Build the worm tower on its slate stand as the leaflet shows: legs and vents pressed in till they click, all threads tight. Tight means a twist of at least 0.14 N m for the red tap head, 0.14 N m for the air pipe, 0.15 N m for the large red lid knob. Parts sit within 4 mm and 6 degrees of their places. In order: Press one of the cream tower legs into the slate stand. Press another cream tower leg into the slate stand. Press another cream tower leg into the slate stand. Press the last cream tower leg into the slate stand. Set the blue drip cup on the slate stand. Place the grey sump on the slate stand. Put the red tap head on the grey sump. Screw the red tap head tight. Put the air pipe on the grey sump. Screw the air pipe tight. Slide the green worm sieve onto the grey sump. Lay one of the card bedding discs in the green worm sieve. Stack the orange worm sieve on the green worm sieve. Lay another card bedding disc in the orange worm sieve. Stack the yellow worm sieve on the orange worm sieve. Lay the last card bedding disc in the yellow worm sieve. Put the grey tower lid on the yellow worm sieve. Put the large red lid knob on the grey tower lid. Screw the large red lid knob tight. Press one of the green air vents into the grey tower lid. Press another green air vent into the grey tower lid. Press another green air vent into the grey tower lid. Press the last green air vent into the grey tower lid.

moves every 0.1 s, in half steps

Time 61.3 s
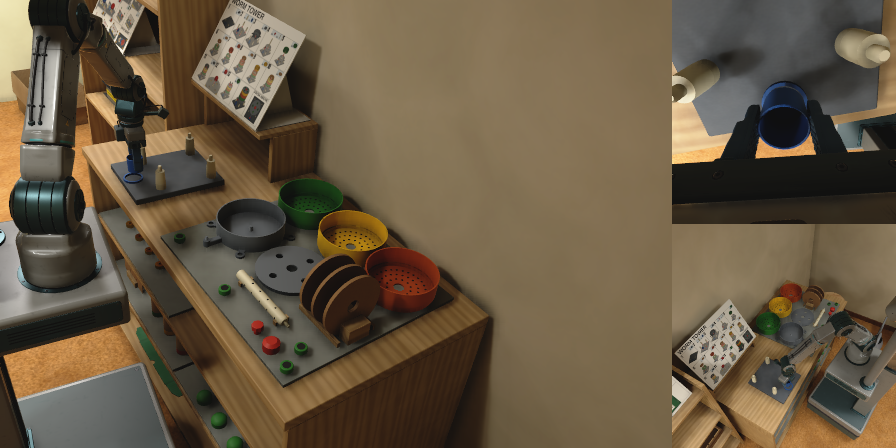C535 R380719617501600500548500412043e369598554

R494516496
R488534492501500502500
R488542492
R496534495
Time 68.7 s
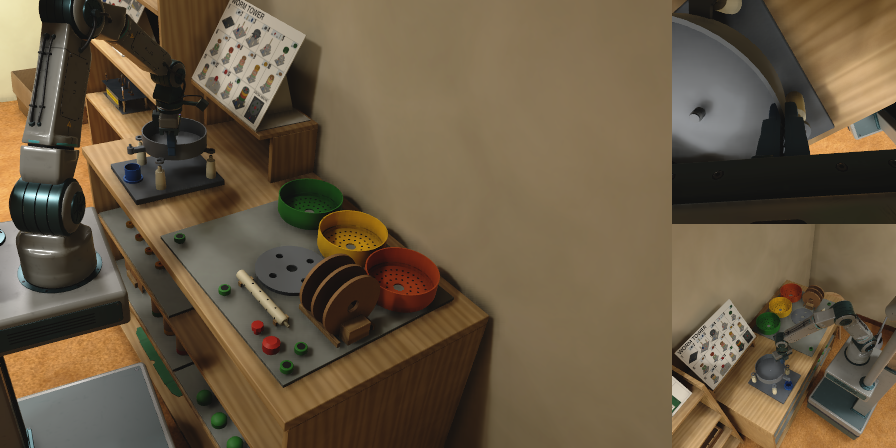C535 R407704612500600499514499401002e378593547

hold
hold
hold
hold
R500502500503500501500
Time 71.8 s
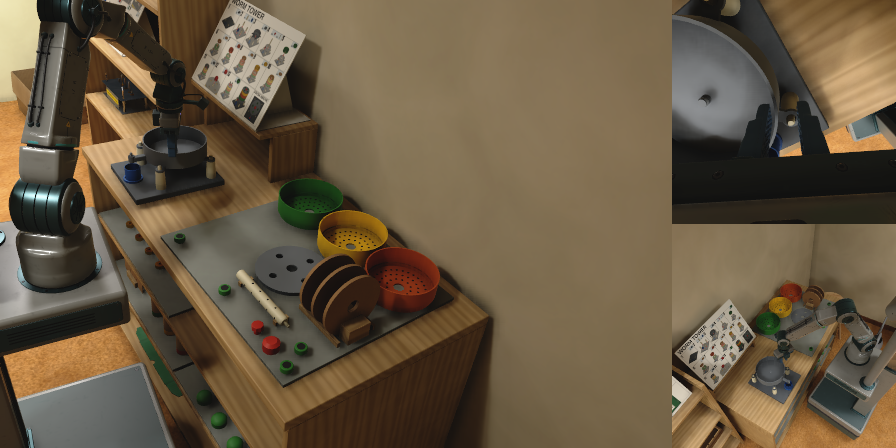C535 R409701608500600501518501402024e379591544

R549472417500470500500
R555498406500466500500
R555516401498464501500
R555518401498464501503
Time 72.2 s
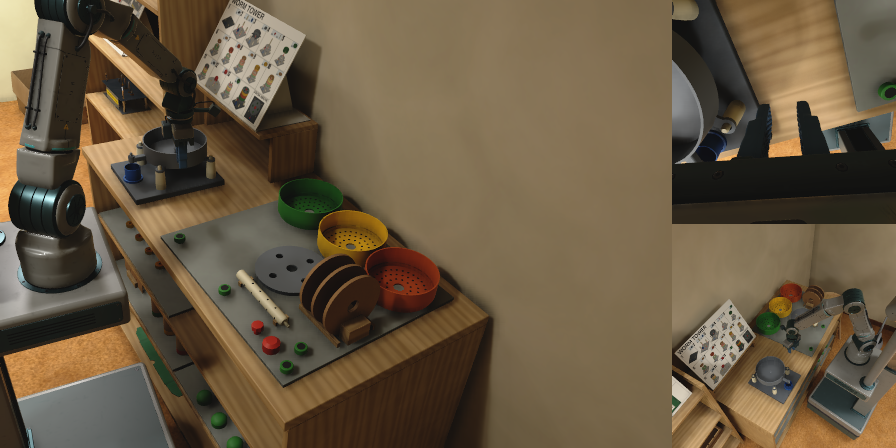C535 R419700589499600501540501409024e384585532

R557518401499464498500
R558518398499464498503
R556520399499464498500
R557520401500464500500
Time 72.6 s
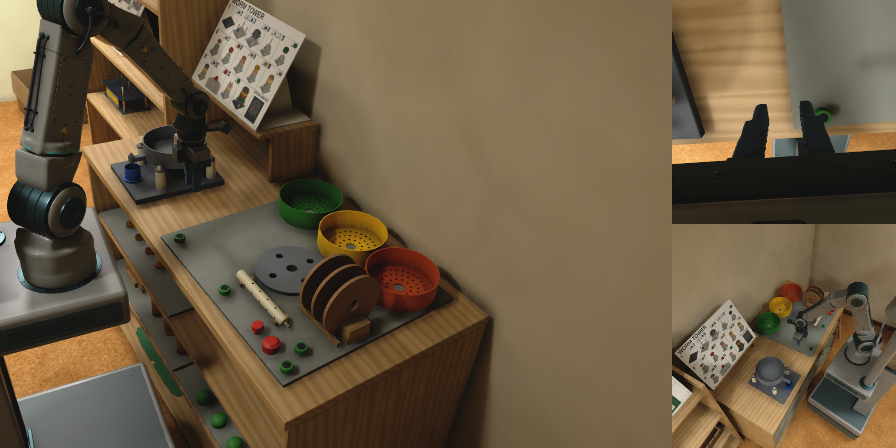C535 R431704569500600501562501422029e389583524

R557518401498462501500
R557518401497462499503
R557520401499464498500
R555520401500464500500
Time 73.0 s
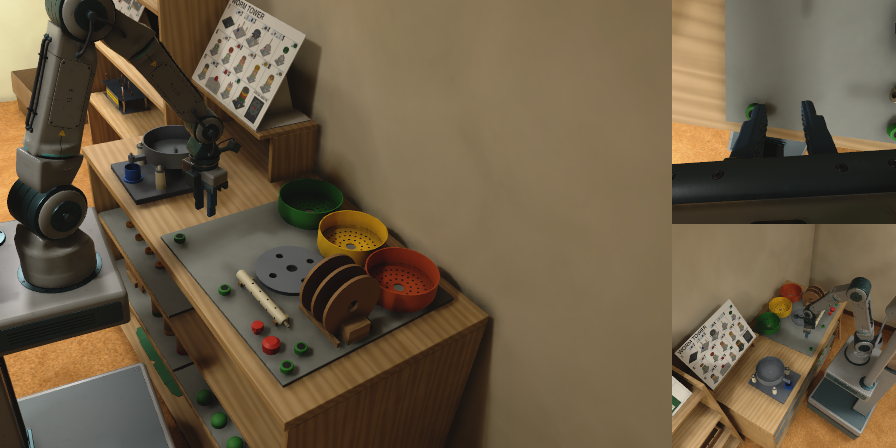C535 R442708549500600501580501440032e394582518

R557518401500464500500
R557520401497464499504
R557520401499464498500
R557518401499462498500
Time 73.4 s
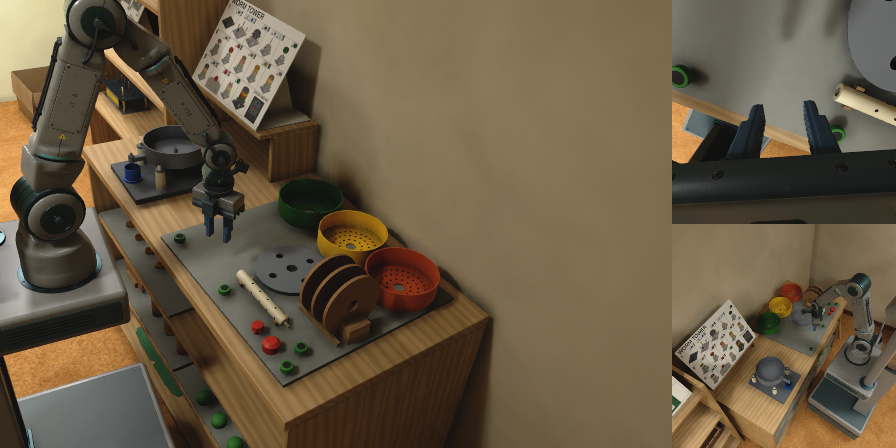C535 R453712529499600501593501462036e402583513

R556518399499462498500e544510481
R557518401499464498500
R557520401498464501500
R557520401498464501500
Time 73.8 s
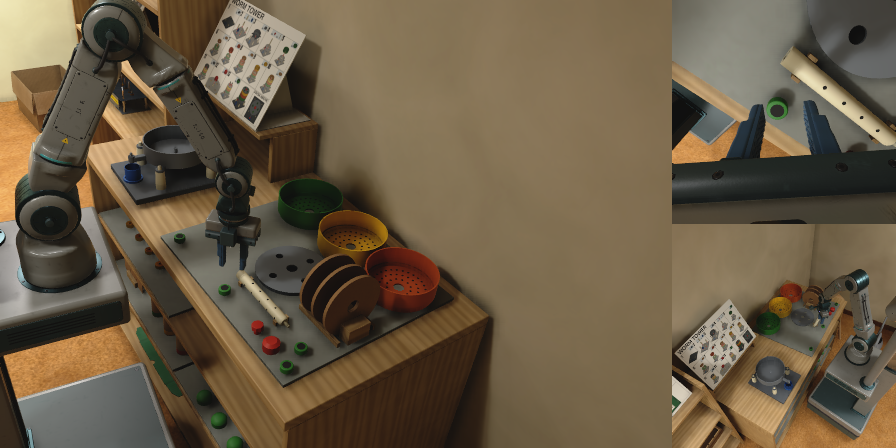C535 R465716508499600500599501487036e412585508

R557518401499462498500
R557518401499462498500
R556518399499464498500
R554518404500466500500
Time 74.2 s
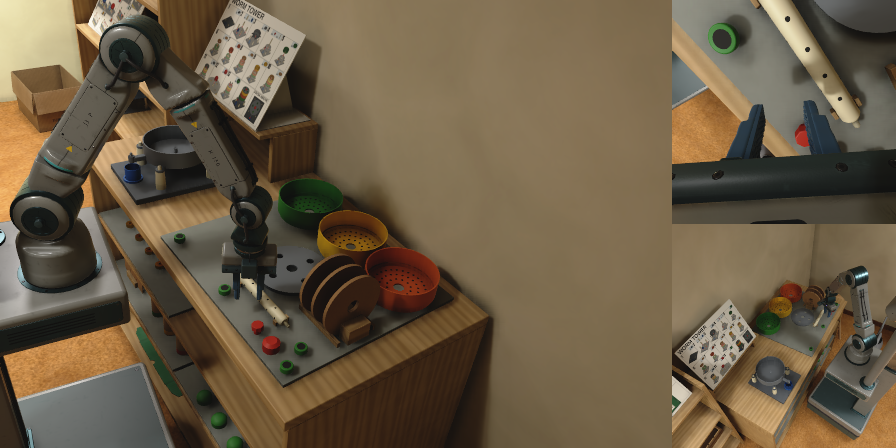C535 R476720488499600500599501513036e423590499

R545514419500470500500
R534512439499478498500
R520508467499488498500
R508502488
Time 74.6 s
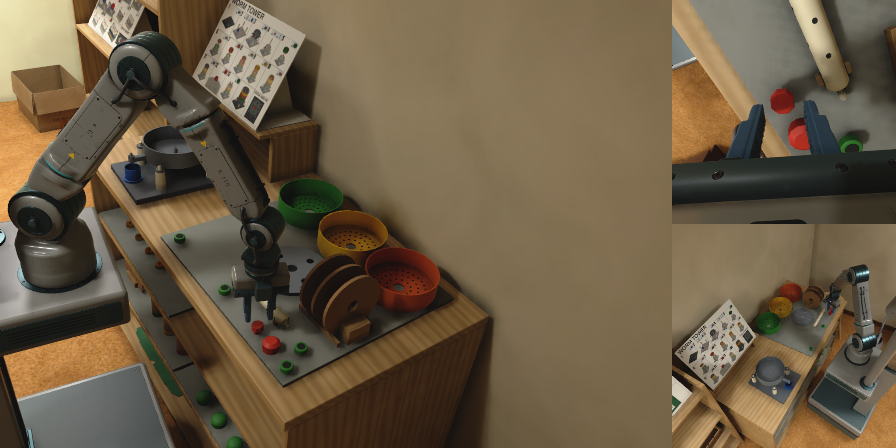C535 R482722477499600500596500526036e429594491

hold
hold
hold
R497516499500496500500
R496532500500494500500
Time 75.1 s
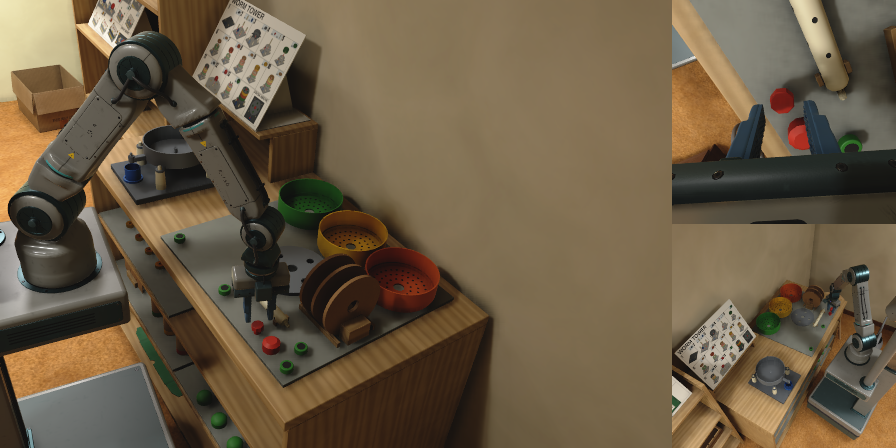C535 R482723477500600500596500527036e430594491

R496540500
R498534501
R498520501
hold
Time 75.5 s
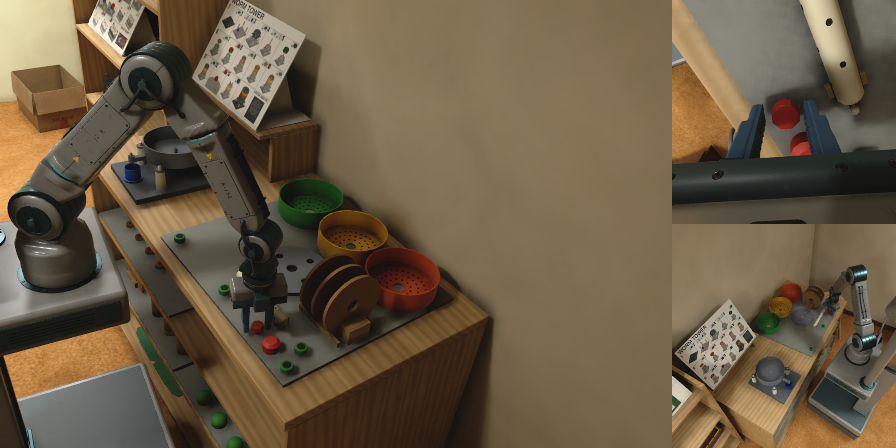C535 R481730477499600500596501529036e434597490

hold
R501500502500500500477
hold
hold
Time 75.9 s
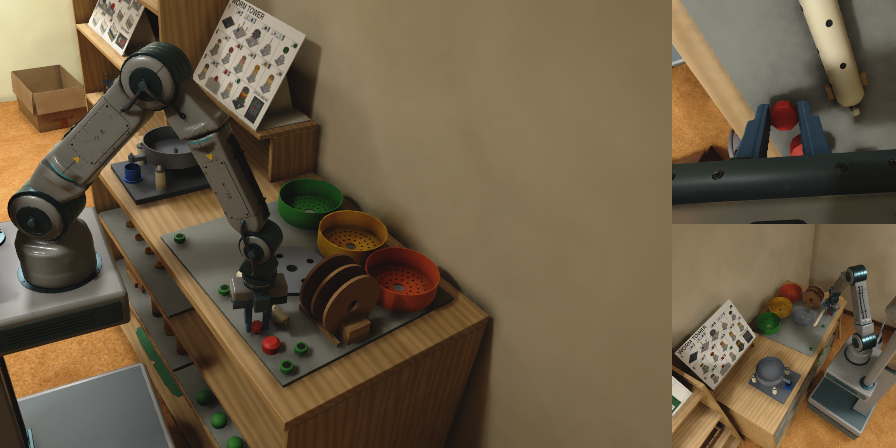C535 R481730478499600500596500529025e434598490

hold
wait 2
R496474506500496500500
R489452520500488500500e461470520
R472448551499472498500
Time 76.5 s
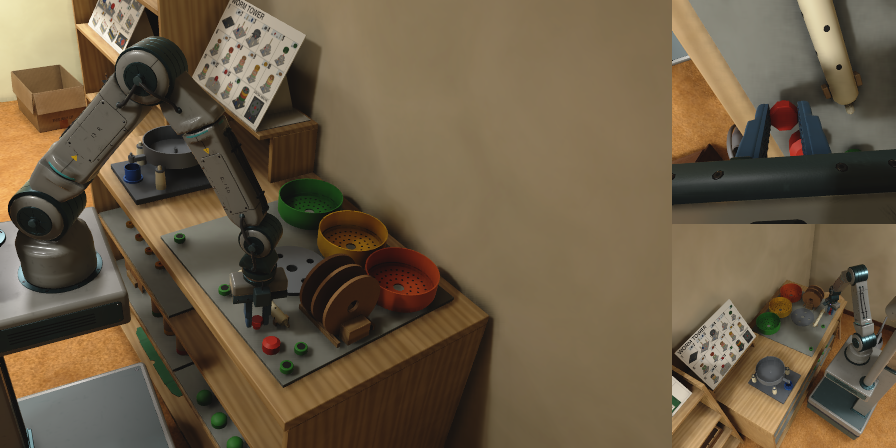C535 R480725479500600500595500532025e430595491

R457466580500456500500
R446478596500446500500
R442484598500444500500
R441486598500444500500
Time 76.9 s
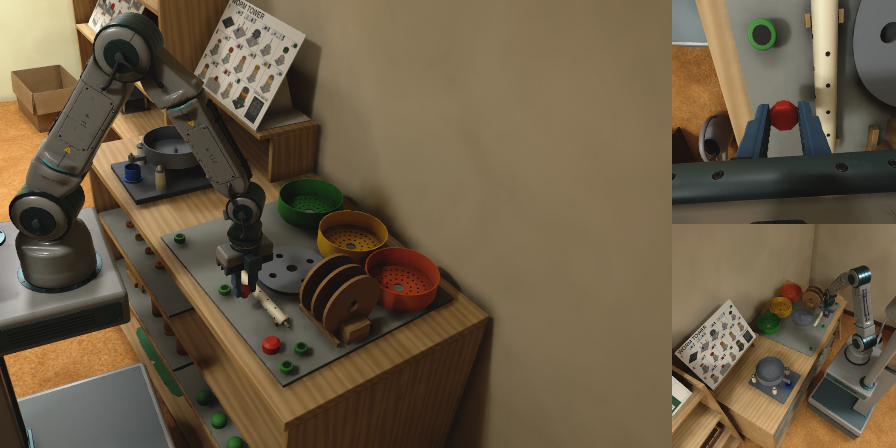C535 R470719497501600500578500562025e420588497

R441486598501444502500
R440486596501444502500
R437488595500444500500
R437488595500444500500
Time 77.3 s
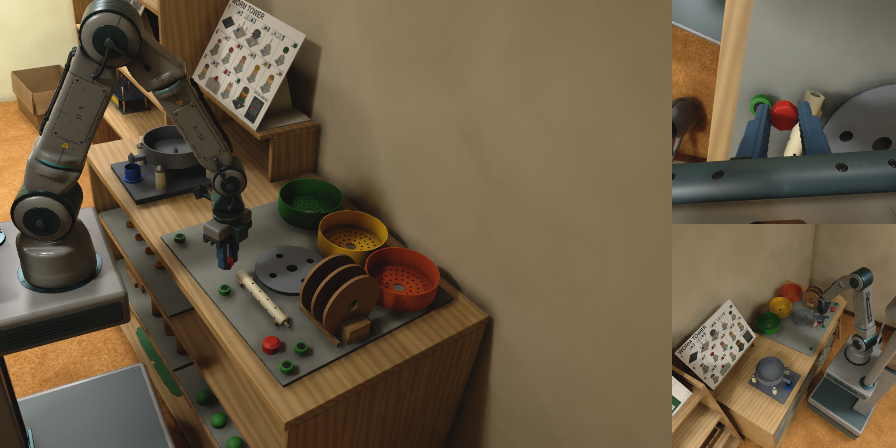C535 R458717516500600500548500588025e411585502

R437486595500442500500
R435486594501442502500
R434486593501444502500
R431488592501444502500
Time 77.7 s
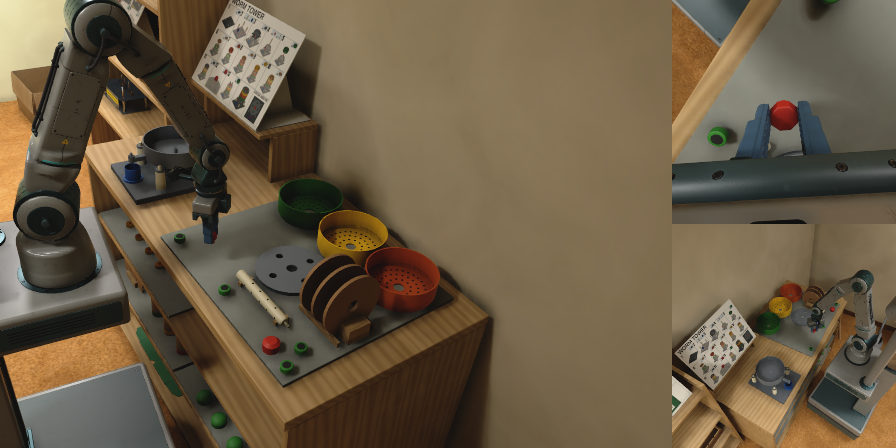C535 R445714536500600499510501600025e405583507

R431488592500444500500
R431486592502444499500
R430486590503444501500
R429486588501444502500e483502527
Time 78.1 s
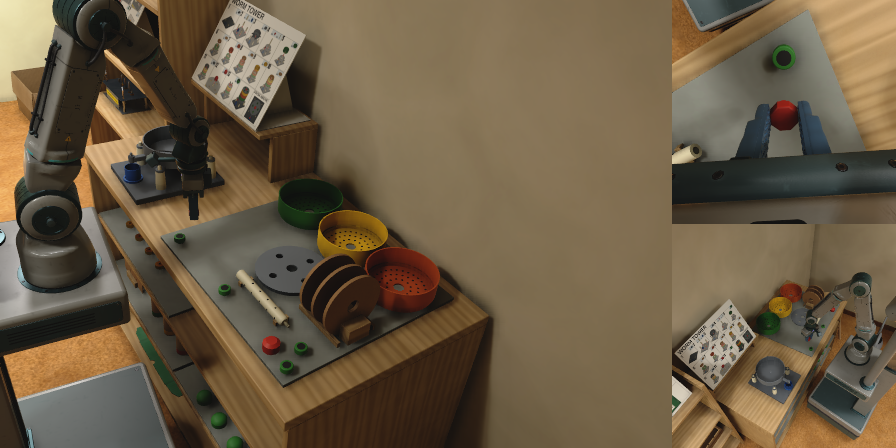C535 R431711554501600500470500596025e400582511

R427488587501444502500e486504532
R425488588500446500500
R426488585500446500500
R424486586500444500500
